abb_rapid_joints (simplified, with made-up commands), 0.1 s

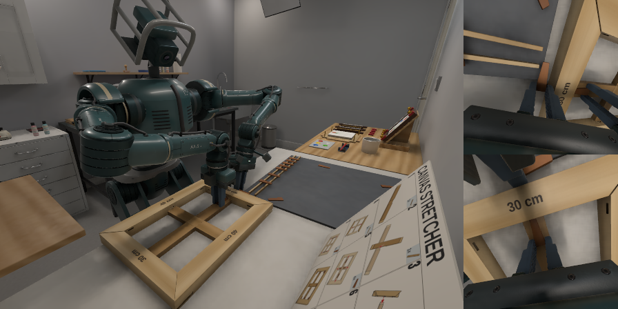R joints 86 24 -100 114 82 -81 5, 356 -39 26, 0 1 -100, 100 -7 0, 18. L joints 95 40 -113 122 86 -55 81, 357 74 26, 0 -29 -96, 0 -96 29, 17. Torso joints 310. Base. Camera 757 -507 422, -56 75 -35, 80 60 0
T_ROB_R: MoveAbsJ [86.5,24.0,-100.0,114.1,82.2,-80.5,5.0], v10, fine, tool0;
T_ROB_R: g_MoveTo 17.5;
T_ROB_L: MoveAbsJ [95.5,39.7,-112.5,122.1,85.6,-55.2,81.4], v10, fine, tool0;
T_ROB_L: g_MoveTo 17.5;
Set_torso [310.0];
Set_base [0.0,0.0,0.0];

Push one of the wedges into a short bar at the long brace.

T_ROB_R: MoveAbsJ [86.3,23.2,-99.9,113.6,82.1,-80.4,5.3], v40, fine, tool0;
T_ROB_R: g_MoveTo 0.0;
T_ROB_L: MoveAbsJ [95.4,39.7,-112.3,122.1,85.5,-54.9,81.4], v20, fine, tool0;
T_ROB_L: g_MoveTo 0.4;
Set_base [-0.2,-0.2,0.0];
